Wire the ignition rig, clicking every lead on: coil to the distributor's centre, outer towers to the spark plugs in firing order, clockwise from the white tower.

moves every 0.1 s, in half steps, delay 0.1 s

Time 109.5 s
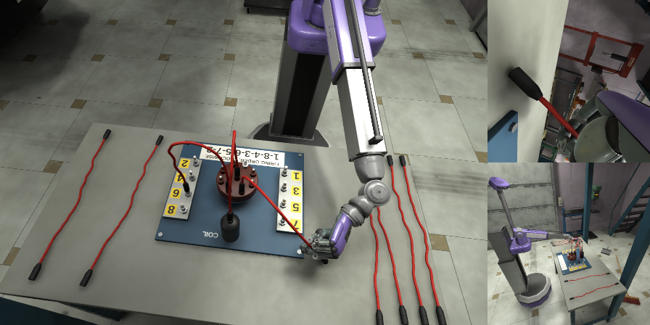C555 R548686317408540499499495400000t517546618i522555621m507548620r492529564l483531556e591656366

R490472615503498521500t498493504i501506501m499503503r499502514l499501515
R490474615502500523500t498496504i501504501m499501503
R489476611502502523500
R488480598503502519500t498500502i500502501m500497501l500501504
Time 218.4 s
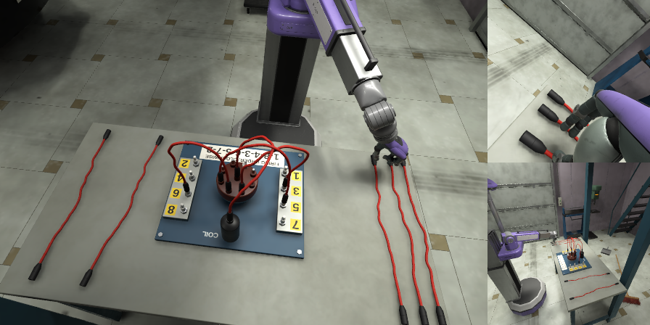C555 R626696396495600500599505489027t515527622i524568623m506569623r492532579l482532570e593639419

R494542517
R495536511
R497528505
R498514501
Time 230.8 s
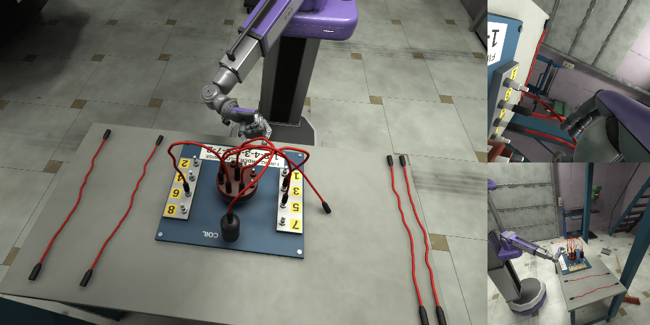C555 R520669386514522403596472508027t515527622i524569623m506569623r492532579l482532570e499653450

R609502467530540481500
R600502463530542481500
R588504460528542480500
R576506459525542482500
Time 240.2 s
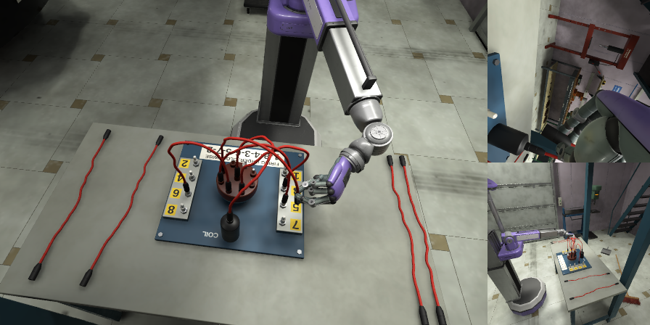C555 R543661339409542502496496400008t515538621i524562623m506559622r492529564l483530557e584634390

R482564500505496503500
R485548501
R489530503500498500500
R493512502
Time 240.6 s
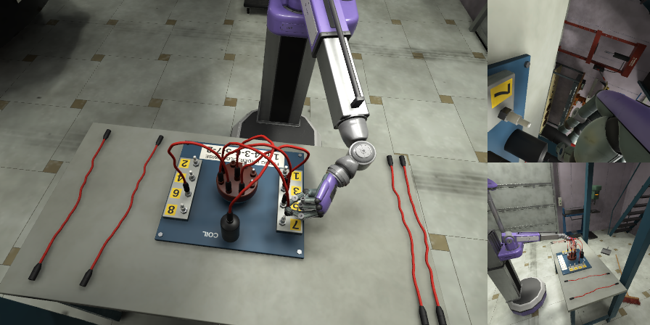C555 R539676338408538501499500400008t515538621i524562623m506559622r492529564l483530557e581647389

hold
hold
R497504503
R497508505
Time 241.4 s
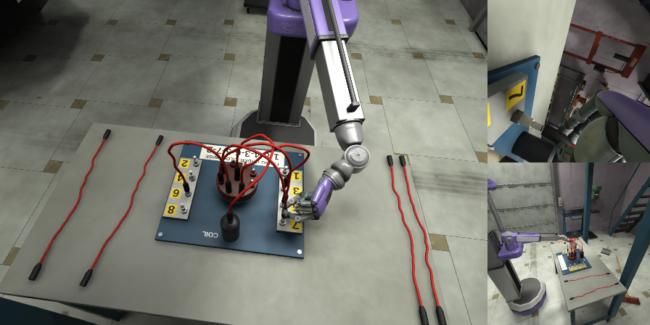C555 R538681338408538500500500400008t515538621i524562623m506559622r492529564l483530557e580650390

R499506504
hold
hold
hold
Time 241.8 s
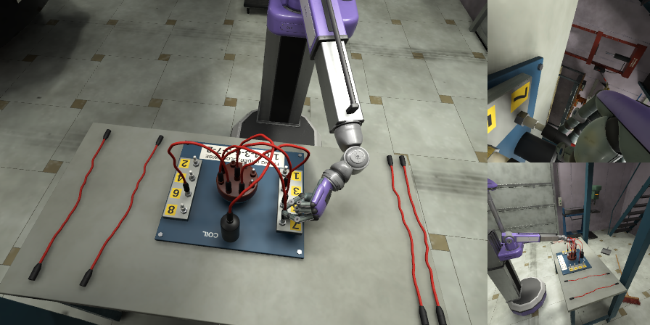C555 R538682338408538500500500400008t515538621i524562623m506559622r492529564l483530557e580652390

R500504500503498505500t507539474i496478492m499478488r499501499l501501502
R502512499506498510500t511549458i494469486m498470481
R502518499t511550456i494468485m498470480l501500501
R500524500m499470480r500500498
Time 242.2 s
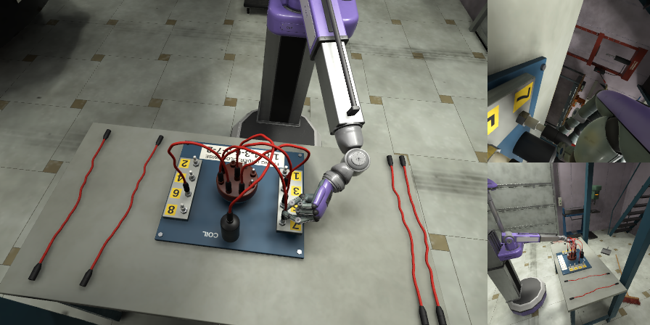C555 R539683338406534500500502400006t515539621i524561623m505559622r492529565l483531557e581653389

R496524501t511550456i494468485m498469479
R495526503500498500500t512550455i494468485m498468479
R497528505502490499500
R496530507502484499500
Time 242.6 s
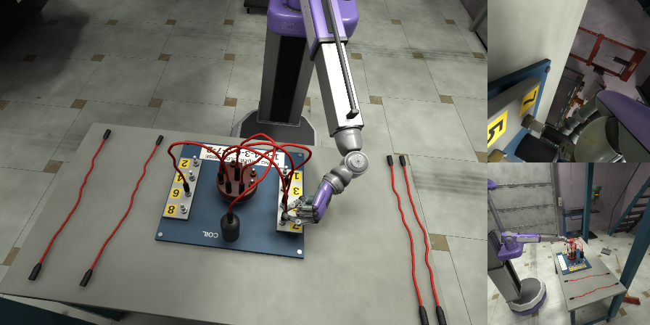C555 R539686338406533499502502400006t513539621i523561622m505559623r492529564l483531557e581656389

R497524503502496499500
R497526497503514497500t514550456i495467484m498466478
R495526495503522497500
R493526494503522497500
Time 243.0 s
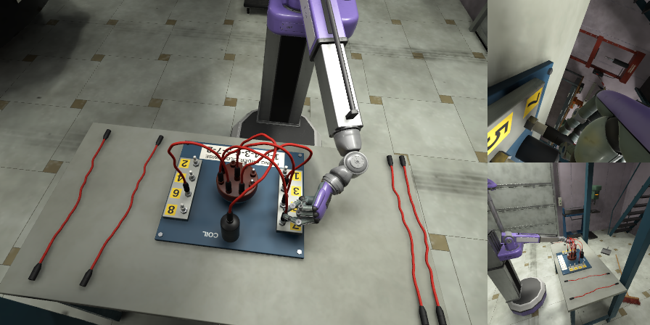C555 R539686338406533502498501400006t512539621i523560622m505559623r492529564l483531557e582658388

R494526500503506497500
R493526504503488497500t515552454i495468484
R494524507
R493524504503496497500
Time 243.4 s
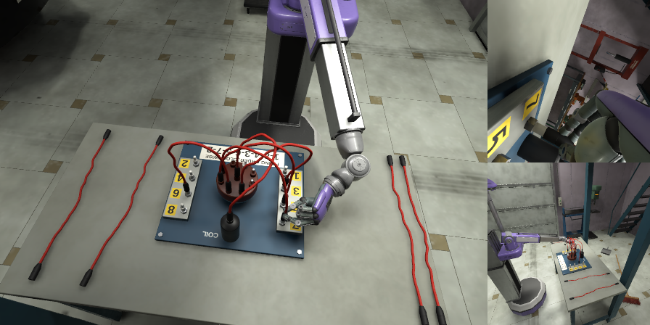C555 R539686338406533500500501400006t511539621i523559622m505559624r492529564l483531557e582658388

hold
hold
R493516502t514549461i495471487m499470480r499500500l500500502
R493508502t509531482i498485495m500484491r499500504l500501504
R493500502t504500499i500503500m501503498r499501510l500501511
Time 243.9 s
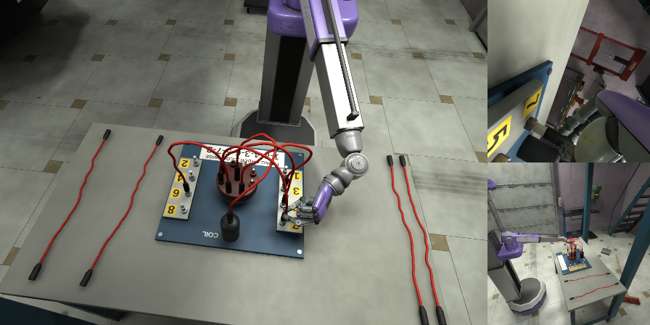C555 R539686338406533500500501400006t512538621i523560622m505559624r492529564l483531557e581658389

R498492501t503488501i500509500m501509499r500501507l500501508
R510480500t502486501i500509500m500510499r500501504
R526468502t501486501i500508500m500508500r500501503l500500502
R547460510502498499500t500495500i500502500m500503500r500501503l500501502
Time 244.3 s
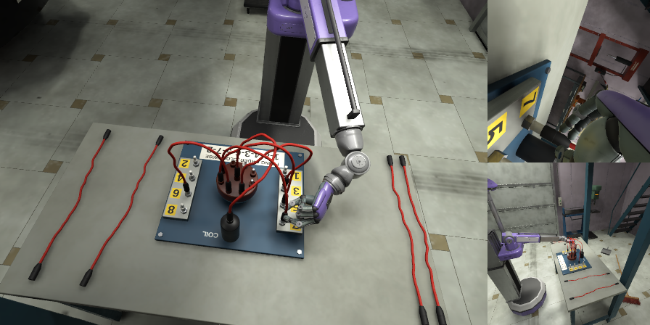C555 R540684338406534501500502400022t515530621i524567622m507566622r492530573l482531565e582655389

R558456523506496493500t500500501r500501503l500501502
R561460552516490485500t500502500m500499500r500501503l500501505
R555470584524484477500t500502500
R549476601528480472500l500500503
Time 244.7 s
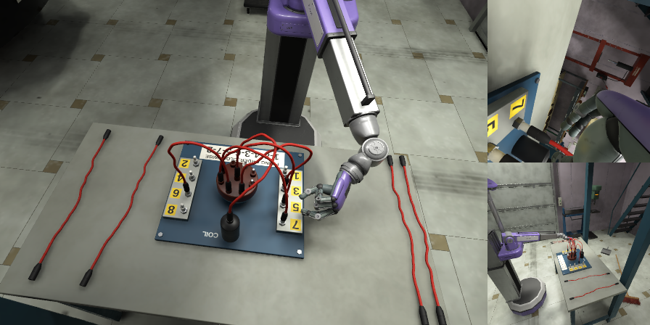C555 R551676343408539499504508400029t515525622i524569622m507569622r492531577l482532568e590644395

R545478608530478470500
R545480610530478470500
R543482610529478468500
R542482612529478468500
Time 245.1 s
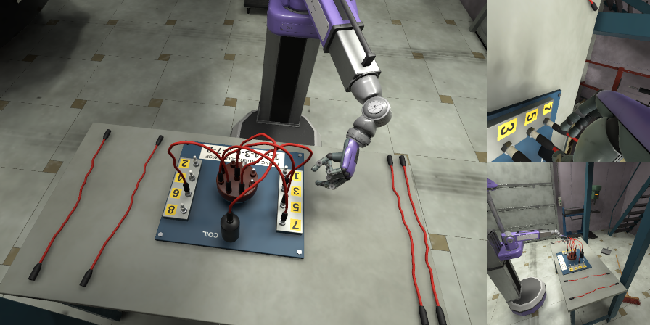C555 R562672365418557495523526406028t515526622i524569622m507569622r492532579l482532570e589629416

R541482607529478468500
R539484600526478469500
R535486593524478471500
R528488579520482476500
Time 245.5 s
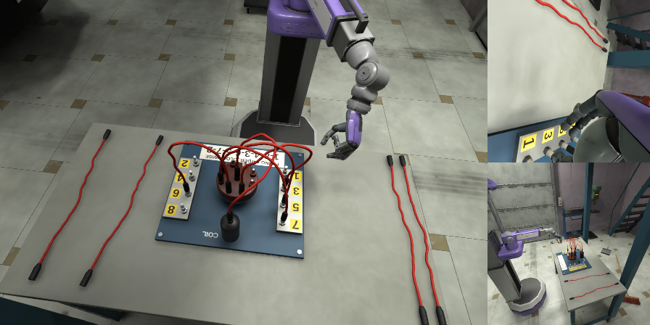C555 R572670387433574495545536418028t515526622i524569622m507569622r492532579l482532570e585617434

R521490563517486480500
R512494536511492488500
R502498515
R498500501502500499500
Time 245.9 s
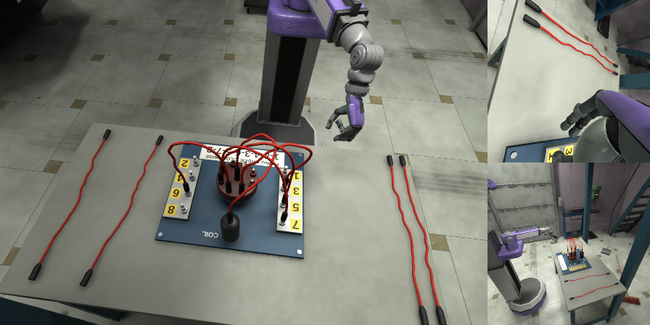C555 R578668400444583498559538429028t515526622i524569622m507569622r492532579l482532570e581613443

hold
hold
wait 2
R498500501
R498502501
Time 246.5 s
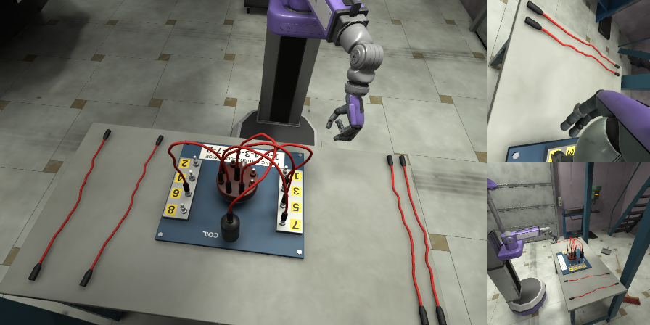C555 R577668400444583498559538429028t515526622i524569622m507569622r492532579l482532570e581612443

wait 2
R498498501
hold
B500499500
B501494500
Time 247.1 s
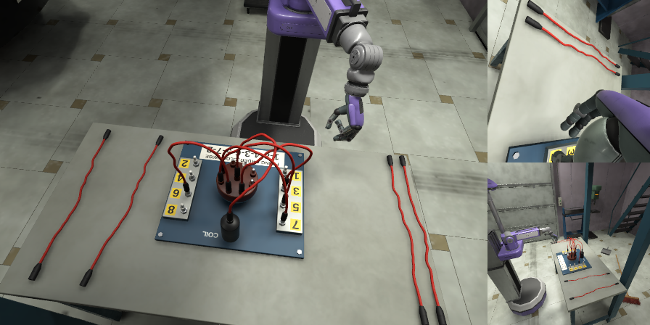C555 R577668401444583498559538429028t515526622i524569622m507569622r492532579l482532570e581613443

B501488500
B502482500
B502476500
B503470500
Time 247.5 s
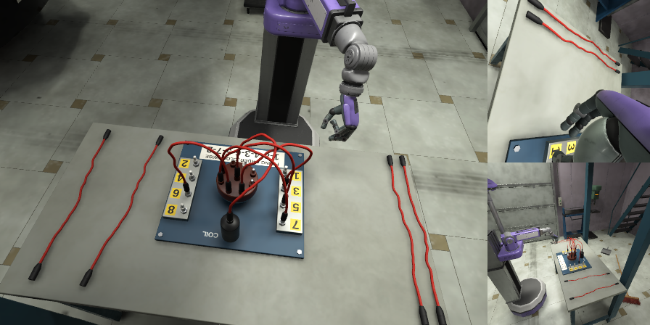C555 R573668401444583498559538429028t515526622i524569622m507569622r492532579l482532570e576613443

B503465500
B504460500
B504454500
B505450500
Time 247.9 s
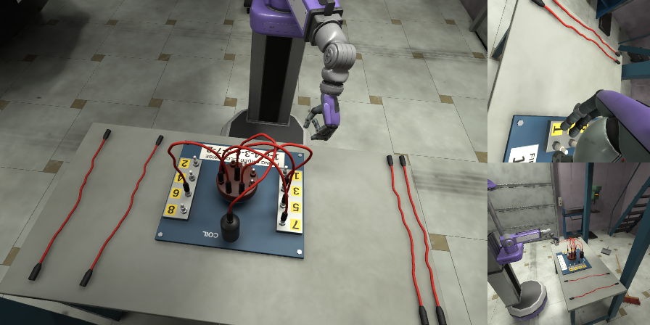C555 R558668401444583498559538429028t515526622i524569622m507569622r492532579l482532570e561613443

B505445500
B506441501
B506437501
B506436500
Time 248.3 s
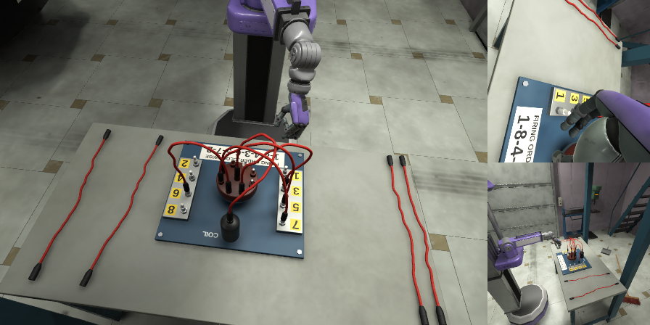C555 R534668402444583498559538429028t515526622i524569622m507569622r492532579l482532570e537613444

B506433500
B507430500
B507430500
B507429500
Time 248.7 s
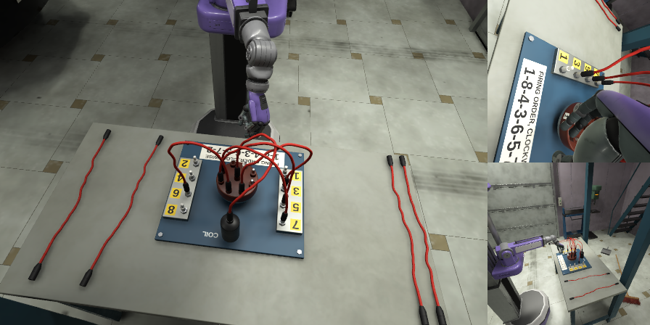C555 R504668402444583498559538429028t515526622i524569622m507569622r492532579l482532570e508613444

B507428500
B507428500
B507429500
B507429501
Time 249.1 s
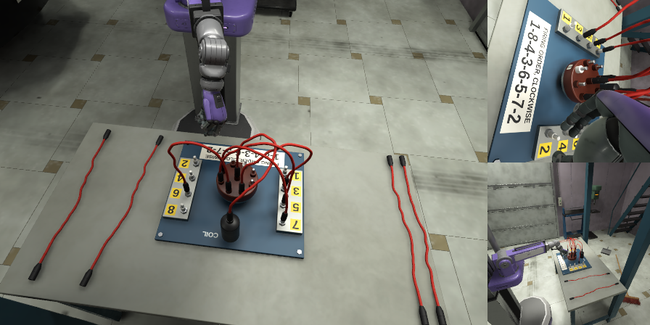C555 R472668403444583498559538429028t515526622i524569622m507569622r492532579l482532570e476613445

B506431501
B506433500
B506436500
B506440500
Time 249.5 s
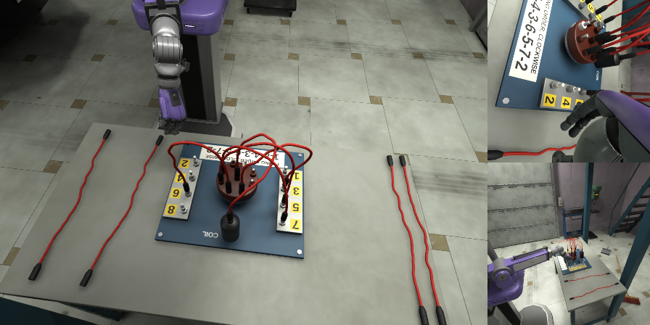C555 R442668403444583498559538429028t515526622i524569622m507569622r492532579l482532570e445613446

B506443500
B505448500
B504451500
B504457500
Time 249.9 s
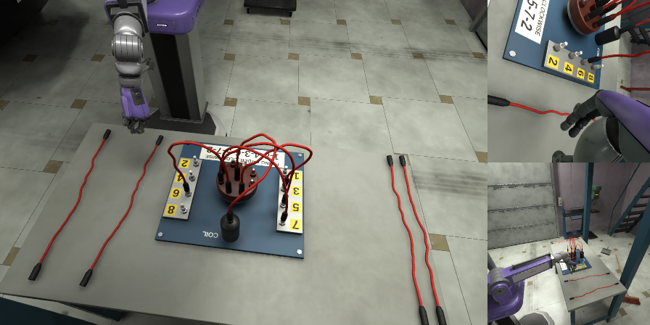C555 R416668403444583498559538429028t515526622i524569622m507569622r492532579l482532570e420613446

B504462500
B503467500
B503473500
B502479500
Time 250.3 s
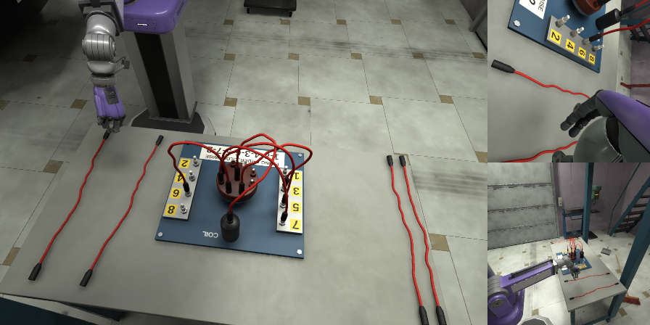C555 R399668404445583498559538429028t515526622i524569622m507569622r492532579l482532570e403613446

B501484500
B501490500
hold
hold
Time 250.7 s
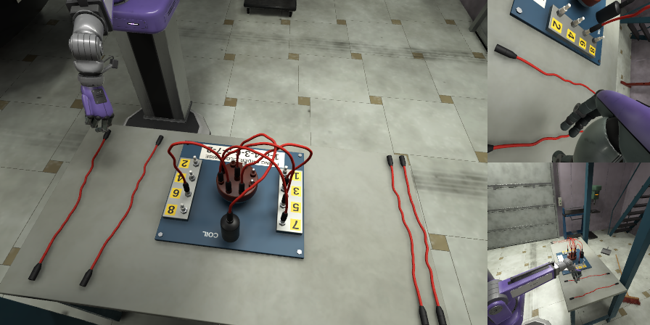C555 R391668404445583498559538429028t515526622i524569622m507569622r492532579l482532570e395613446

hold
hold
hold
R518512502504492491500
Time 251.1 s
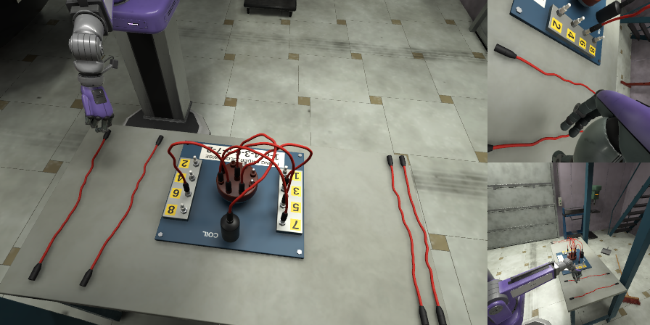C555 R392668404444583498559538429028t515526622i524569622m507569622r492532579l482532570e395613446

R540528504509482482500
R562544507513474474500
R577554513515468467500
R586560517516462461500
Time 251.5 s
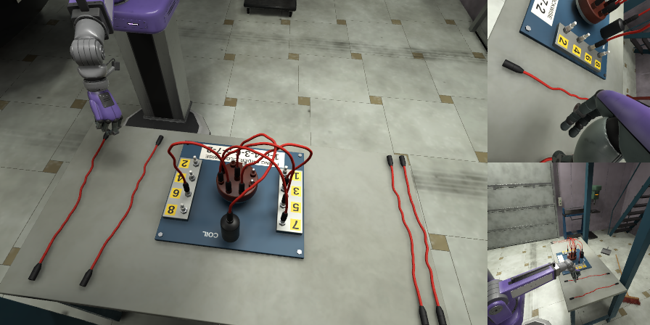C555 R400674405454589497571535439028t515526622i524569622m507569622r492532579l482532571e396616444

R588562520514462458500
R582558518512466462500
R568550517510472467500
R554540514509476473500
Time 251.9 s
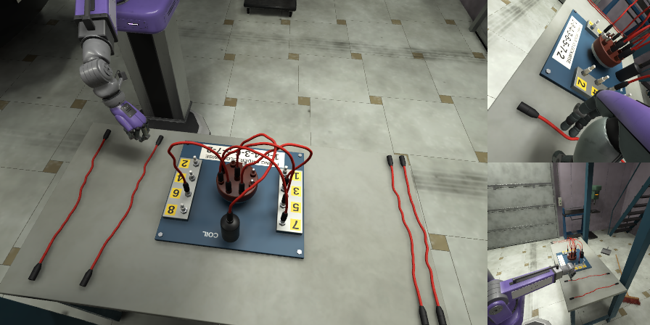C555 R419688408479598498591519463028t515526622i524569622m507569622r492532579l482532571e397628440

R539530510505482479500
R521516505503490486500
hold
hold
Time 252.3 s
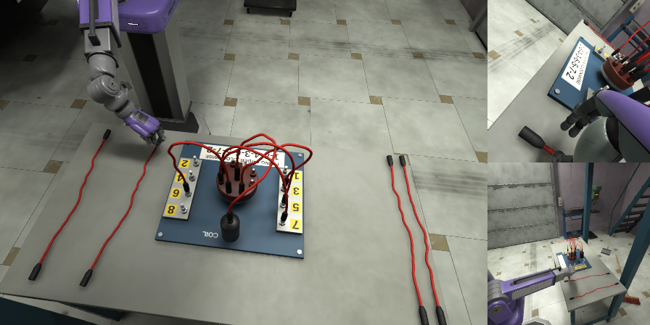C555 R429695410494600501597506477028t515526622i524569622m507569622r492532579l482532571e398636436

hold
R495516519500504500500
R494534533500506500500
R496542532
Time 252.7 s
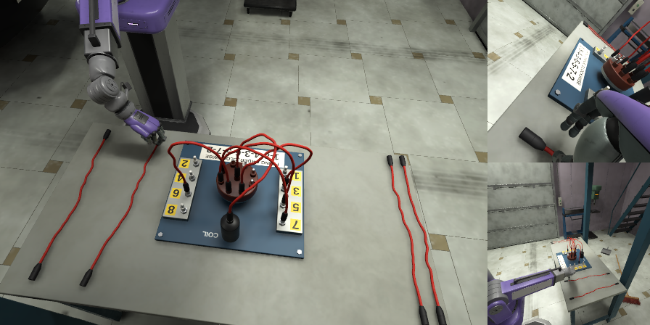C555 R429696412494600501597506476028t515526622i524569622m507569622r492532579l482532571e398637438

R498540518
R498534510
R499524506
R498512501
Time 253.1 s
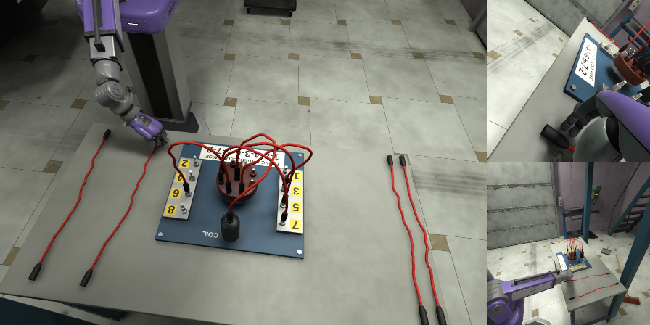C555 R428705416494600502596506474028t515526622i524569622m507569622r492532579l482532571e398644442

Rm500500501
hold
Ri500499500
Rt500501500i500501500
R498504501502500500500t500504500i500498501m500497501
hold
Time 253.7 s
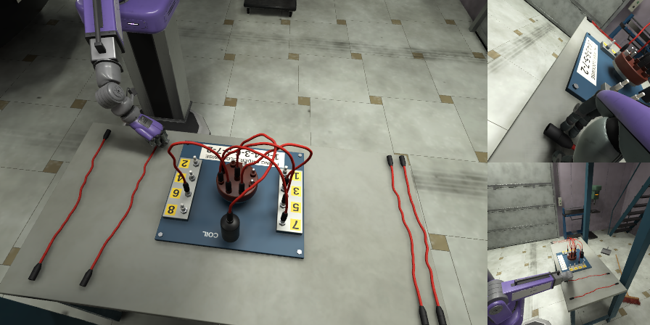C555 R428706416495600501596505474027t515527622i524569622m507568622r492532579l482532571e398645442

Rt500504500i500496500m500497501
Rt500504500i500494499m500496500
Rt500504500i500492499m500495500
Rt499504500i500495499m500495500
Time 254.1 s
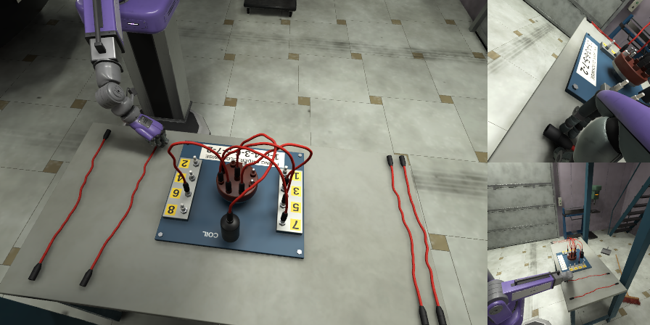C555 R428706416495600501596505474018t516532622i524564623m506566623r492532579l482532571e398645442

R496504501t499504500i500499500m500496500
Rt500499500i500502500m500496500
Ri500502500m500496500
Rm500496500
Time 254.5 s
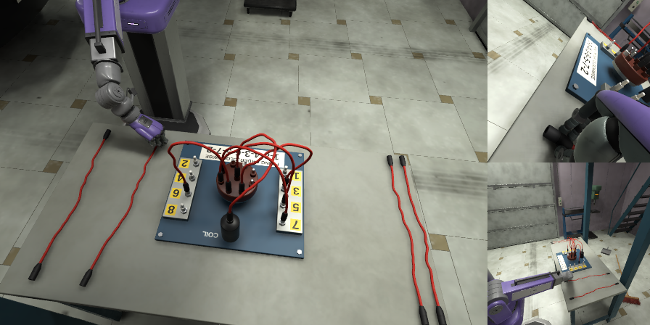C555 R428706416495600501596505474014t515533622i524562623m506562622r492532579l482532571e398645442

Rm500496501
Rm500496501
Rt501513495i499492498m499496498r500499498l500500499
Rt503526489i498486496m499491494r500499496l501499497
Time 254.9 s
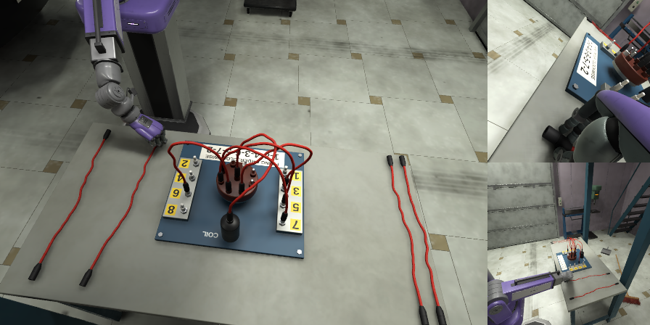C555 R428706416495600501596505474015t515531622i524564623m507559623r492532579l482532571e398645442

Rt504534483i497482494m499485491l502499496
Rt504531484r500499496l502499496
Rt504531484m499486493r500499496l502499496
Rr500499496l501499496
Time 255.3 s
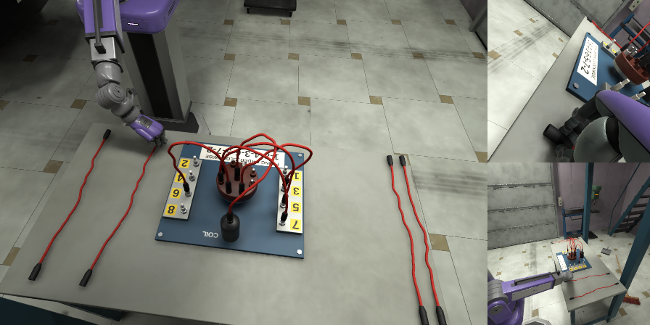C555 R428706416495600502596506474009t516535621i523560622m508558621r492531575l483531566e398645442

Rr500499496l501499496
Rr500499496l501500496
Rr500499496
Rr500499496l500500498
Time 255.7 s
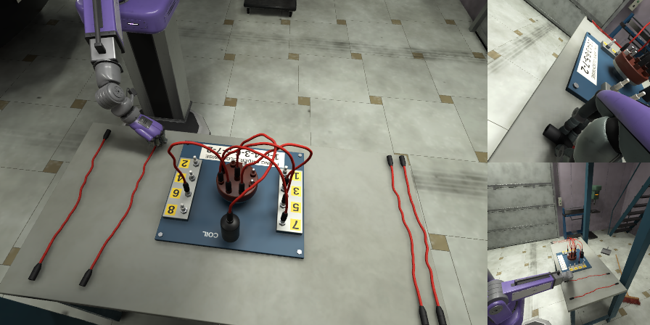C555 R428706416495600502596506474009t516535621i523560622m508558621r492529570l484530560e398645442

R498498501r500499496l500500498
R500480502
R503458505498500500500r500500496l500501499
R521438515494502499500
R540434529492504500500
